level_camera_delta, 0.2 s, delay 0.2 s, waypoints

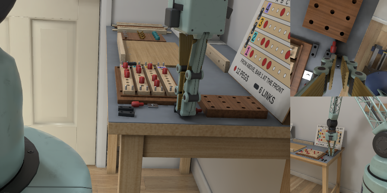R 110 295 852, 0 100 0, 31 0 -95, 13. Camera 327, 2 32 95, 100 -6 0

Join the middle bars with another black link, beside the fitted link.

R487460544500500500487
